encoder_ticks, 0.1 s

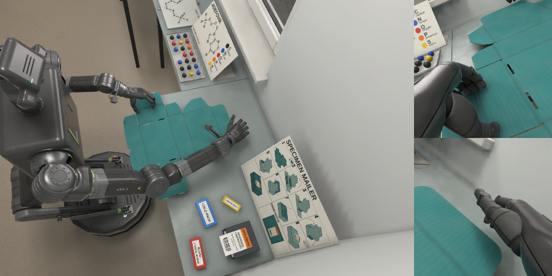R joints 56 5 -29 41 55 -38 -20, 711 -53 43, 18 34 -92, 88 37 31, 0, tips 64 96 80, 24 80 105, 5 84 111, -13 78 105, -32 69 91. L joints -22 26 -4 134 19 -51 28, 338 186 21, 21 -33 -92, -98 -2 -21, 61, tips 15 -9 124, 21 -84 125, 4 -84 125, -12 -85 121, -28 -87 109. Torso joints 277. Base. Camera 308 -534 1200, 21 37 -90, 95 -30 10
2683,2101,1717,2511,2677,1615,1818,0,64,96,80,24,80,105,5,84,111,-13,78,105,-32,69,91,1794,2343,1997,3575,2266,1466,2363,61,15,-9,124,21,-84,125,4,-84,125,-12,-85,121,-28,-87,109,277,0,0,2048

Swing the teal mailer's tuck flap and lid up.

2681,2101,1716,2512,2675,1617,1820,0,64,96,80,24,80,105,5,84,111,-13,78,105,-32,69,91,1793,2341,1995,3569,2264,1473,2360,60,15,-9,124,21,-85,125,4,-85,125,-12,-85,122,-28,-86,109,276,0,0,2048
